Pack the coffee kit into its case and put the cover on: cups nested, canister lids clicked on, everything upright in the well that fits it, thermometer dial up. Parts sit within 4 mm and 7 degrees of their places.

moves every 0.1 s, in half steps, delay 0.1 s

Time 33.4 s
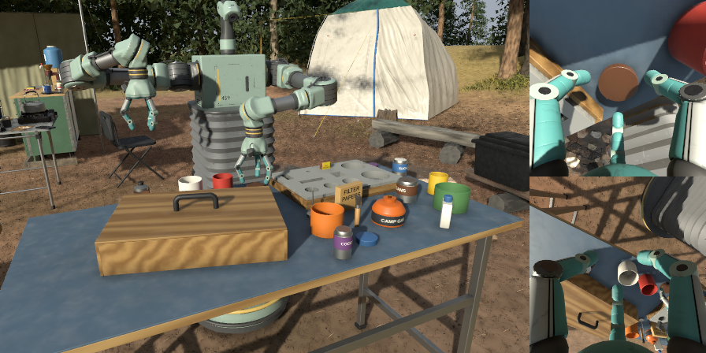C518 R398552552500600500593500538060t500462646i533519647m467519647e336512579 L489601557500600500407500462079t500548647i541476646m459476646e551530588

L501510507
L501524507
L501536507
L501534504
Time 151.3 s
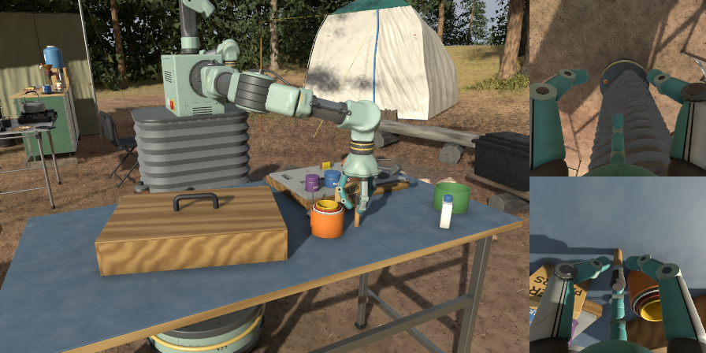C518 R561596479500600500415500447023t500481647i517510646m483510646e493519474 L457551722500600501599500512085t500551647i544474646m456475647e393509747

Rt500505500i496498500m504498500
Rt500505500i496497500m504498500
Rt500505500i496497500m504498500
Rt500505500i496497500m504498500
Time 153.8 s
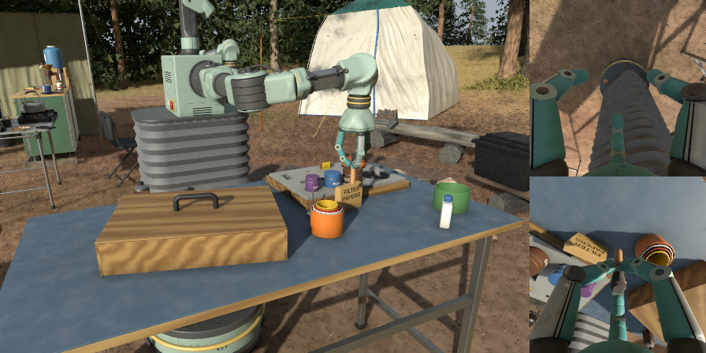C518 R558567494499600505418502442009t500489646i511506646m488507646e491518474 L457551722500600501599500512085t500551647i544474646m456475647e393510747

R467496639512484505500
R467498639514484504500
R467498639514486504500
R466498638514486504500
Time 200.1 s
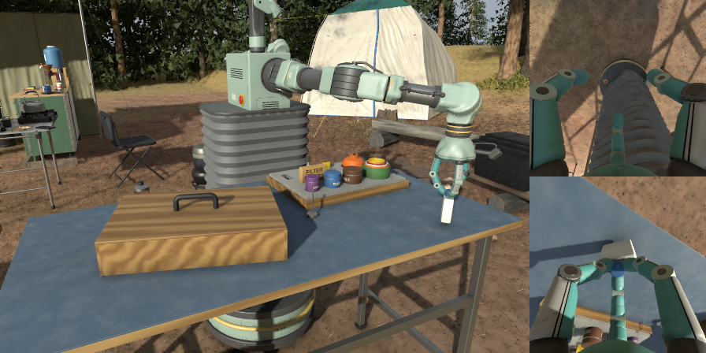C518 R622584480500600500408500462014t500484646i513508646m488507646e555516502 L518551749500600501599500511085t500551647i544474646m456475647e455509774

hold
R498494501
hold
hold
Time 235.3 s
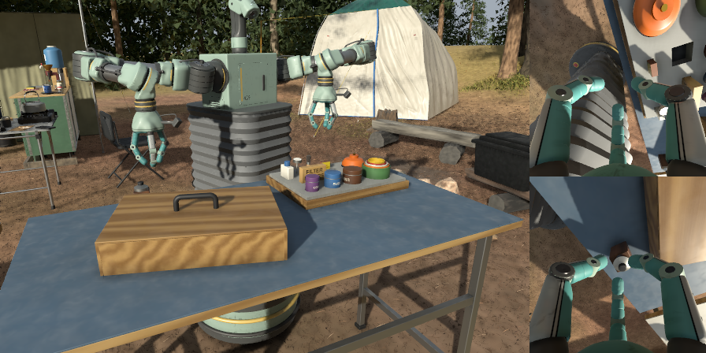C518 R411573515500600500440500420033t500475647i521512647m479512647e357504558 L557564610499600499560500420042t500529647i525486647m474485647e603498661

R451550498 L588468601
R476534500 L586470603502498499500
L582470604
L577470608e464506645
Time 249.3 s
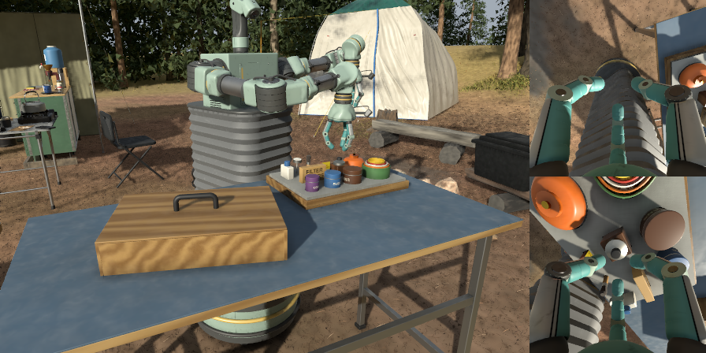C518 R562572564498600503448502415039t500472646i524514646m477514647e500523528 L591551659499600500561500421042t500529647i525486647m474485647e588507728

R404476414500482500500e407486429
R399492407500482500500e395494430
R399496407500482500500e393494437
R399496407500482500500e392496445
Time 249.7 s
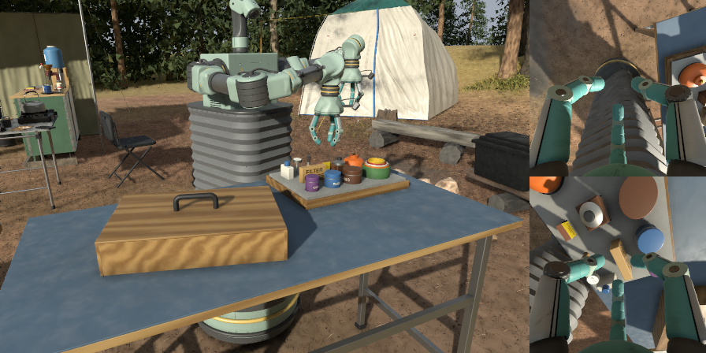C518 R547568550499600503457502410040t500472646i524514646m476514647e483521516 L591551659500600500561500421042t500529647i525486647m474485647e588506728

R399498410499482498500
R398498409500482500500
R398498409500482500500
R398498406498482501500
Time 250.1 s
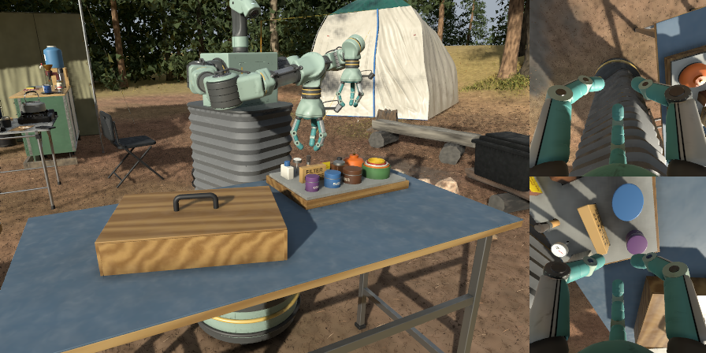C518 R530567534499600502467502406040t500472646i524514646m476514647e463520508 L591551659499600500561500421042t500529647i525486647m474485647e588506728

R399498407497482500500
R399498407499482498500
R398498409500482500500e387492492
R399498407500482500500e394494499
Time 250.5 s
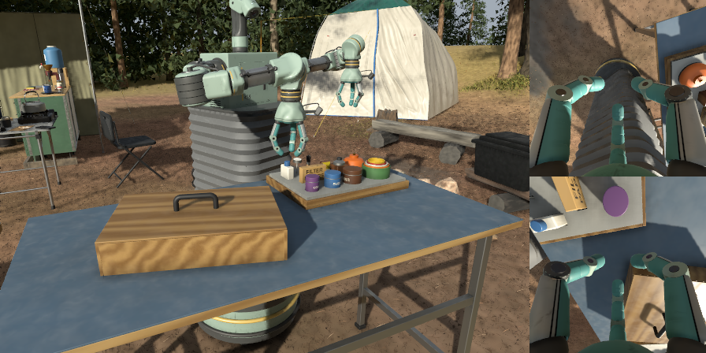C518 R513567518499600502477501403040t500472646i524514646m476514647e442517505 L591551659499600500561500421042t500529647i525486647m474485647e588506728

R399498407500482500500
R399496407499484498500
R399498407497484500500
R399498410497482500500
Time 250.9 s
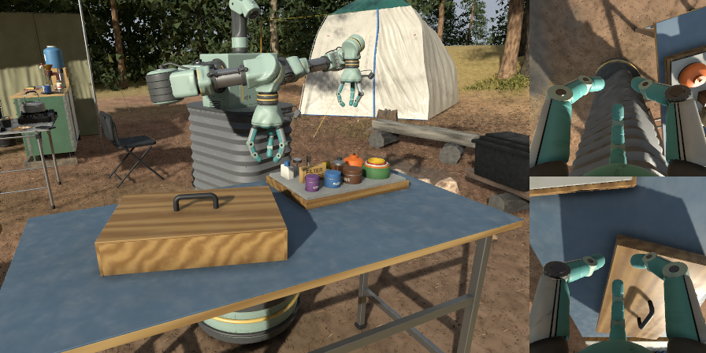C518 R496567502500600502487502401040t500472646i524514646m476514647e424516506 L591551659500600500561500421042t500529647i525486647m474485647e588507728

R400498409498482501500
R400498409500482500500
R400498409500482500500
R400498409499482498500
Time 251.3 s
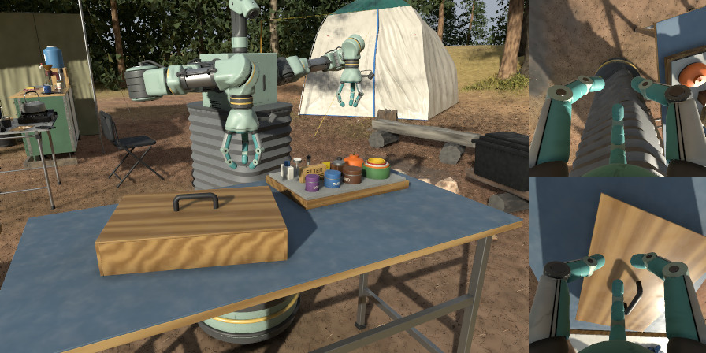C518 R482567488499600501496501400040t500472646i524514646m476514647e415515508 L591551659500600500561500421042t500529647i525486647m474485647e588507728

R399498410497482500500
R402500410497482500500
R407506417497484500500
R426520432499488498500
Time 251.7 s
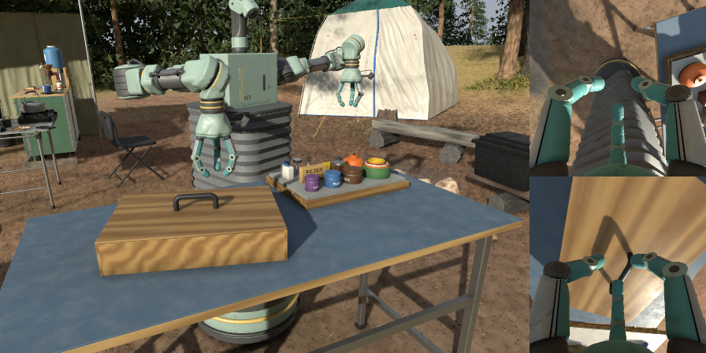C518 R463568471500600501508501400040t500472646i524514646m476514647e405514512 L591551659500600500561500421042t500529647i525486647m474485647e588507728

R447532454497490500500
R472528477498494501500
R488514492
hold
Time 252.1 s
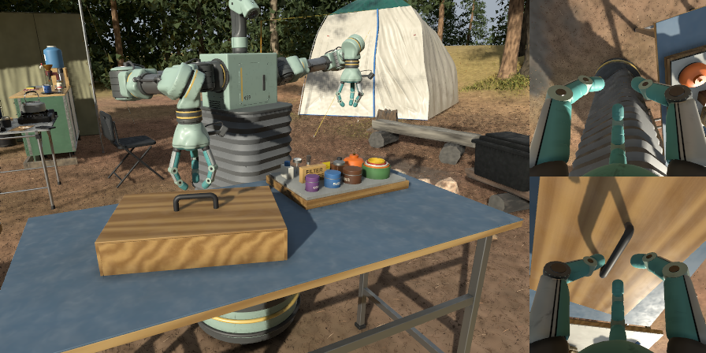C518 R454573463500600500513500401040t500472646i524514646m476514647e404515512 L591551659500600500561500421042t500529647i525486647m474485647e588507728

hold
hold
hold
R501498504
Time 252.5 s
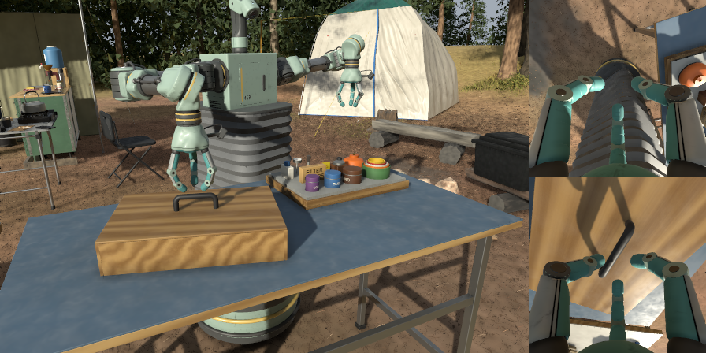C518 R454573463500600500514500401040t500472646i524514646m476514647e404515512 L591551659500600500561500421042t500529647i525486647m474485647e588507728

hold
hold
R501496504
hold
hold
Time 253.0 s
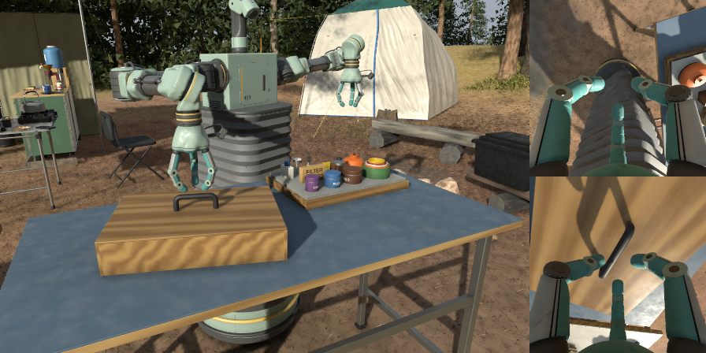C518 R455573463500600500514500401040t500472646i524514646m476514647e404515512 L591551659500600500561500421042t500529647i525486647m474485647e588507728

hold
R498520501
R498542501
R498560501
R498558501
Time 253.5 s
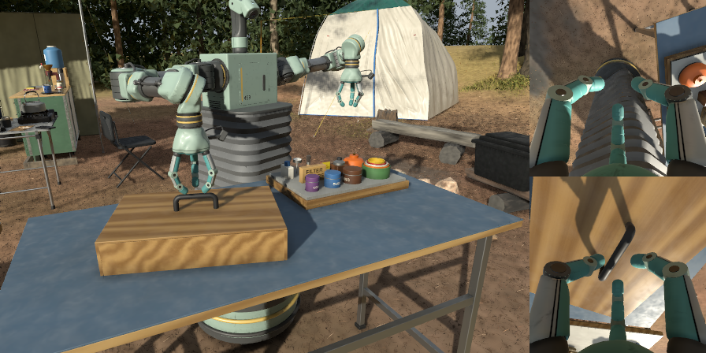C518 R455577463500600500513500401040t500472646i524514646m476514647e404517512 L591551659500600500561500421042t500529647i525486647m474485647e588507728

R500540503
R498520504
hold
hold
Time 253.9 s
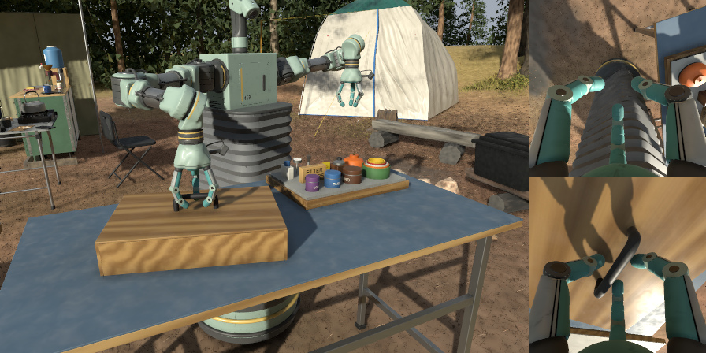C518 R455584463500600500514500401040t500472646i524514646m476514647e404519512 L591551659500600500561500421042t500529647i525486647m474485647e588507728

hold
Rt500503500i497498500m504498500
Rt500504500m504497500
Ri497498500m504497500
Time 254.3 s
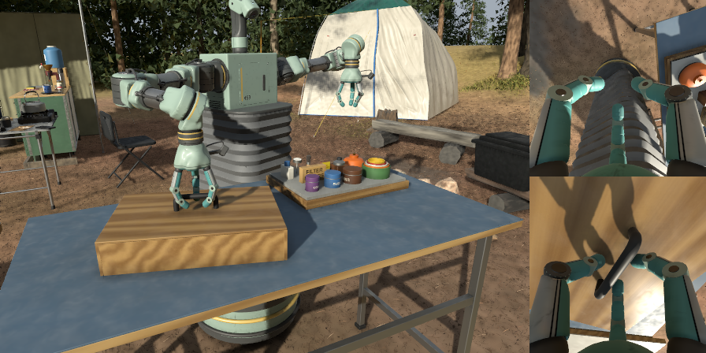C518 R455584463500600500513500401035t500474646i522513646m478513647e404519512 L591551659500600500561500421042t500529647i525486647m474485647e588507728

Rt500504500i497498500m504497500
Rt500504500i497498500m505498500
Rt500504500i497498500m505498500
Rt500504501i496498501m505498500
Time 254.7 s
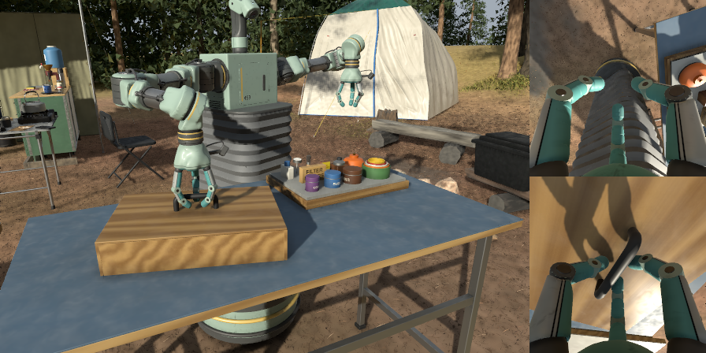C518 R455584463500600500513500401027t500478646i520511646m483510647e404519512 L591551659500600500561500421042t500529647i525486647m474485647e588507728

Rt500504501m505497500
Rt500504500i496498500m505497500
Rt500506500i495497500m505497500
Rt500506500i495497500m505497500
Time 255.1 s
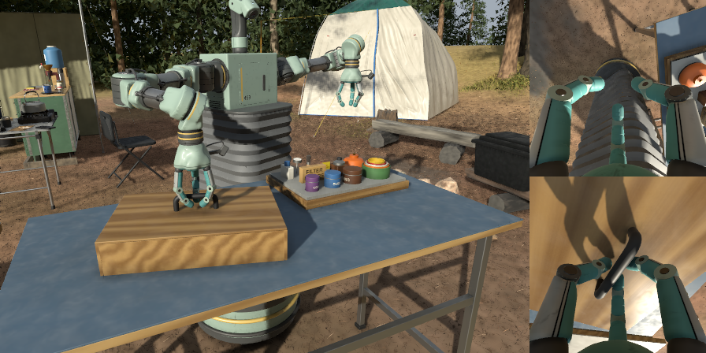C518 R455584463500600500513500401015t500484647i515509647m489507647e404519512 L591551659500600500561500421042t500529647i525486647m474485647e588507728

Rt500505500i495497500m505497500
Rt500506500i495497500m505497500
Rt500500499i495497499m505497499
Ri495497499
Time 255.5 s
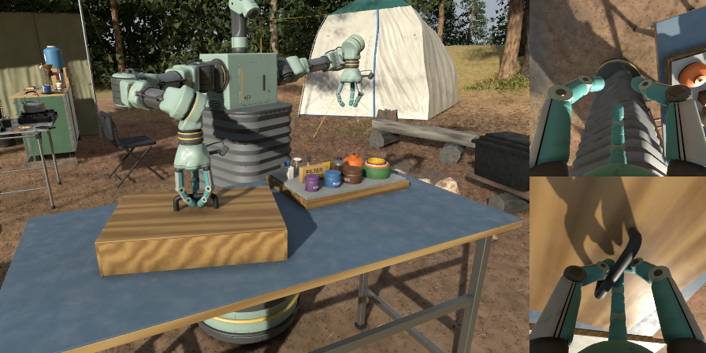C518 R455584463500600500513500401004t500488648i509506647m494504647e404519512 L591551659500600500561500421042t500529647i525486647m474485647e588507728

Ri495497500
Ri495497500
Rt500505498i494497496m507496496
Rt500515493i483490487m518490487
R498496501t500523486i473485476m528485476
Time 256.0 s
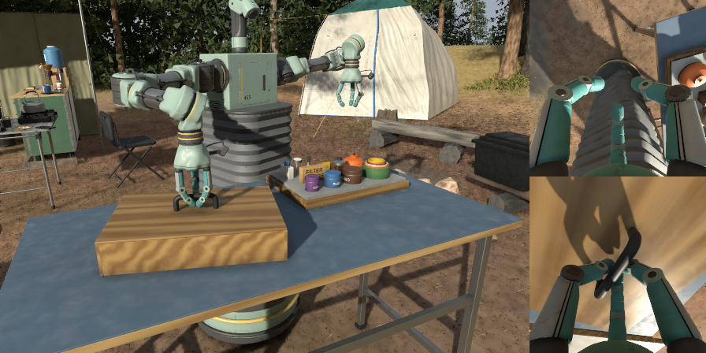C518 R455584463500600500514500401001t500488646i507503647m495502647e404519512 L591551659500600500561500421042t500529647i525486647m474485647e588507728

R500490500t500524485i471485474m530484473
R500478500i472486475
R501462502i472486476
R500452503
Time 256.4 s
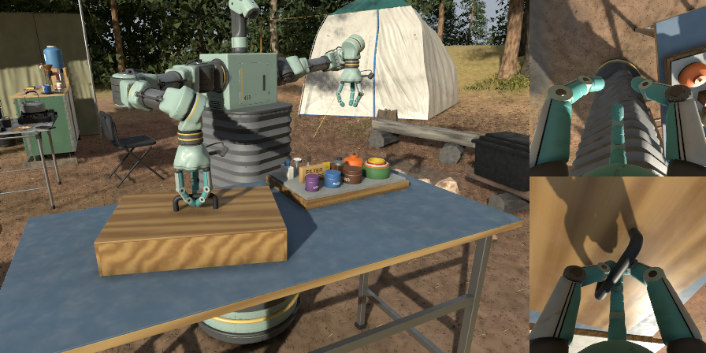C518 R454584463500600500514500401000t500490645i506501645m496501645e404519512 L591551658500600500561500421042t500529647i525486647m474485647e588507728

R500446506
R498458504
hold
R500488503
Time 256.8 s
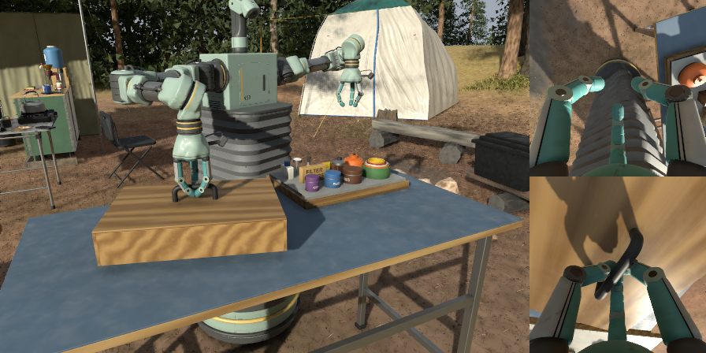C518 R454576463500600500514500401000t500491645i506501645m496501645e403516512 L591551659500600500561500421042t500529647i525486647m474485647e588507728

hold
hold
R500464503
R501434504e507464499 Le502496496
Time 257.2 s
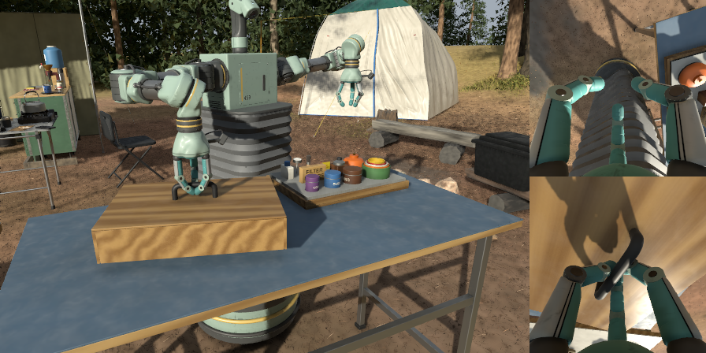C518 R454576463500600500513500401000t500491645i506502645m496501645e404516512 L591551658500600500561500421042t500529647i525486647m474485647e588507728

R504404505e510436499
R504396507e513412502
R509394513e515406505
R529402533500498500500e517418507
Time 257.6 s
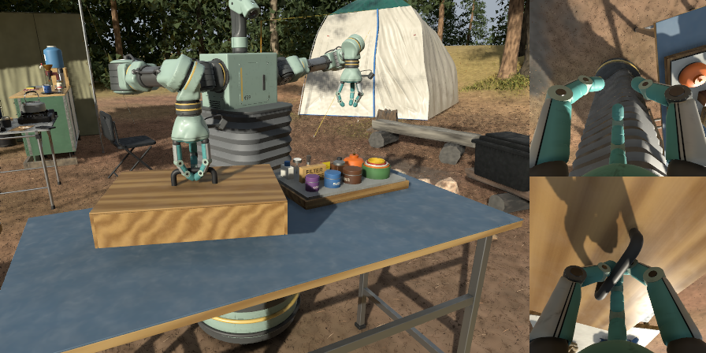C518 R455563463500600500514500401000t500491645i506501645m496501645e404504513 L591551659500600500561500421042t500529647i525486647m474485647e588507728

R554412556499494498500
R579440580499492498500
R592468592499492498500
R599486599500492500500
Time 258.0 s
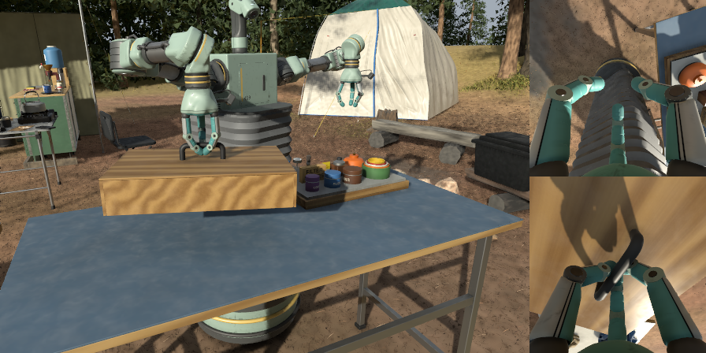C518 R464551472501600499517499401000t500491645i506502645m496501645e407497513 L591551659500600500561500421042t500529647i525486647m474485647e588507728

R599492599502492499500
R599492599500492497500
R599492599500492497500
R599492599500490497500
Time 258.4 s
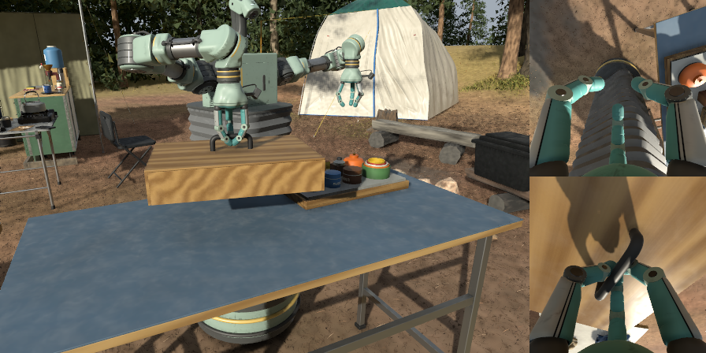C518 R481551489501600499521499402000t500491645i506502645m496501645e415495511 L591551659500600500561500421042t500529647i525486647m474485647e588507728

R598492598499490498500
R598494598500492497500
R598494598499492498500
R598494598500492497500
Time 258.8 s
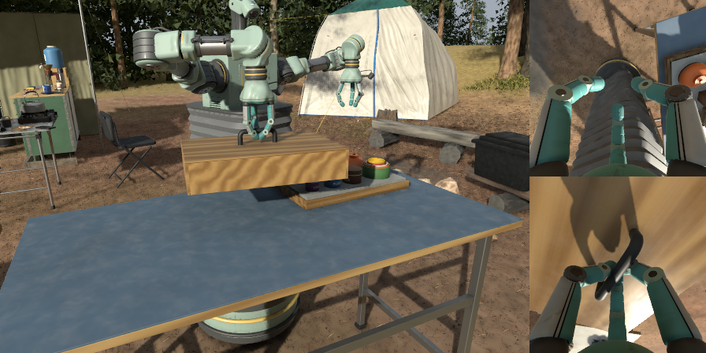C518 R498551505502600498526498404000t500491645i506501645m496501645e428492509 L591551659500600500561500421042t500529647i525486647m474485647e588507728

R599492599500490497500
R598492598499492496500
R598492598500492497500
R598492598500492497500
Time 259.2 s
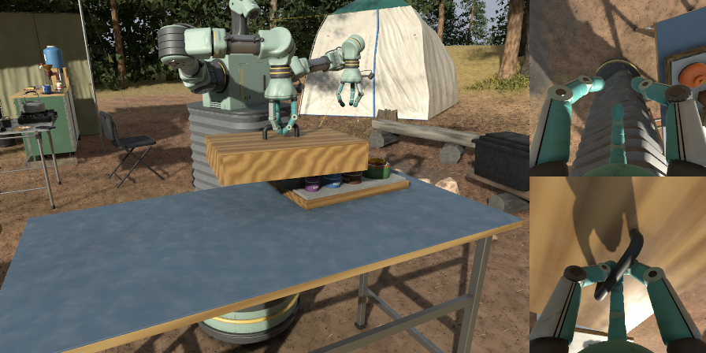C518 R513551519503600498531497405000t500491645i506502645m496501645e442490509 L591551659500600500561500421042t500529647i525486647m474485647e588507728

R598494598500490497500
R596494596499490498500
R596494596497492497500
R596492596499492498500
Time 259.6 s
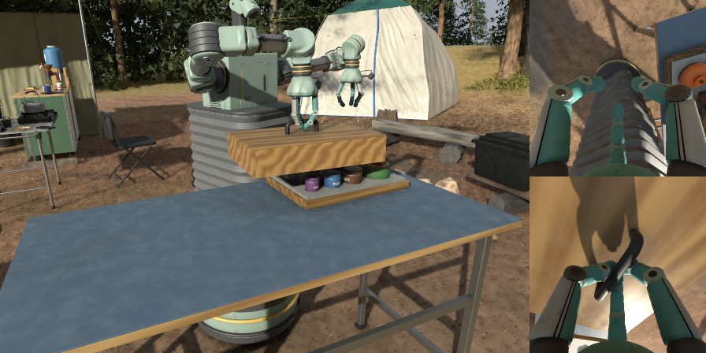C518 R532551538503600498536497407000t500491645i506502645m496501645e467488514 L591551659500600500561500421042t500529647i525486647m474485647e588507728

R595494598500492497500
R594498596500490497500
R590510592500492497500
R574540576499492496500
